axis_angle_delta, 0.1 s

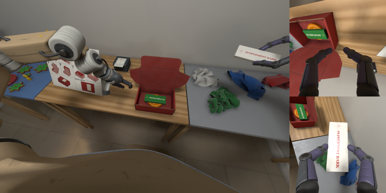R 511 -377 1153, 52 48 -71, 85 -35 39, 49, tips 0 -33 145, 0 33 146. L 424 177 956, 35 -30 -89, 11 95 -28, 29, tips 0 23 146, 0 -22 146. Base. Head 10 55. Camera 92 11 1372, 56 10 -82, 17 -99 0

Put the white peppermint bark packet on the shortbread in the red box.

right position: -1.8 4.1 -2.6; rotation: 0.10 0.75 0.65 3.8; gripper: 3.5; thumb: 0.0 2.4 -0.7; index: 0.0 -3.6 -1.2
left position: 0.0 0.0 0.0; gripper: 2.9; thumb: 0.0 0.0 0.0; index: 0.0 0.0 0.0
base: 0.0 0.0 0.0
